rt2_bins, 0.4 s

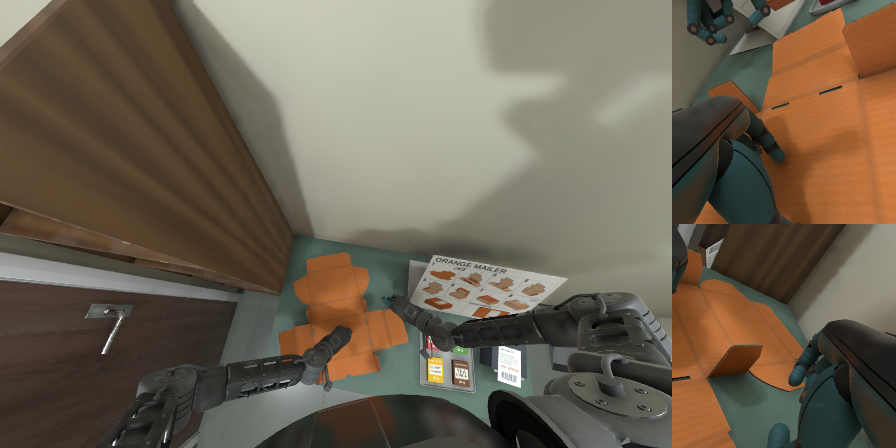R 186 -217 897, 20 16 -97, 76 59 26, 24, tips 16 20 106, 16 74 108, 6 43 74, -10 40 66. L 118 -7 837, 3 0 -100, -44 90 -1, 44, tips 13 -5 124, 15 -84 126, 6 -44 73, -10 -41 64. Base. Head -12 69. Camera 215 -11 1809, 35 -8 -93, -21 -98 0

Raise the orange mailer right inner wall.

0 115 94 87 124 132 123 190 128 128 128 128 128 128 128 128 128 128 128 128 128 128 128 128 128 128 119 128 128 128 128 128 128 128 128 128 128 128 128 128 128 128 128 128
